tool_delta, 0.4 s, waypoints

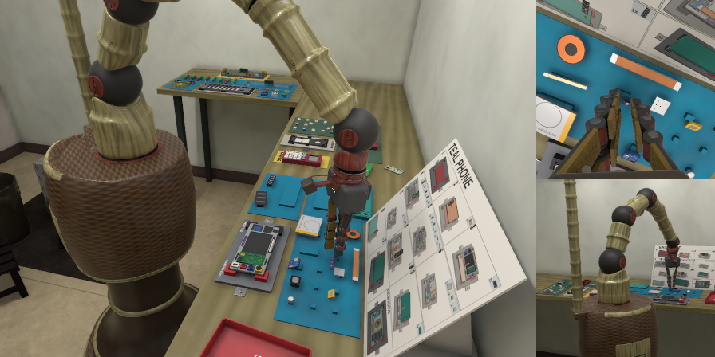R 162 533 614, 0 100 3, 21 3 -98, 13. Camera 577, 1 51 86, 100 -2 0

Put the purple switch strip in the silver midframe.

R495505503498499441500
